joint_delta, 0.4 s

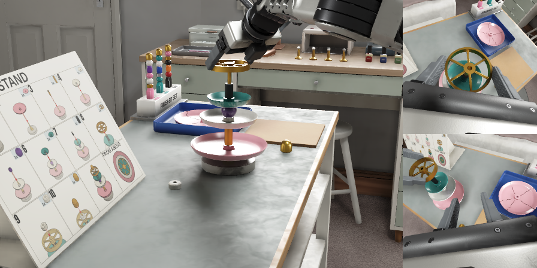R joints 109 78 -91 108 -78 56 -3, 505 -296 270, 64 42 -64, 55 -83 0, 42. L joints 110 15 -102 86 -94 39 32, 555 -102 239, 50 -58 -64, -75 -66 0, 87. Torso joints 343. Base. Camera 352 1195 484, 19 -94 -30, -98 -20 0

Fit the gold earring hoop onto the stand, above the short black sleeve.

L507498487501505489504489 B500500500
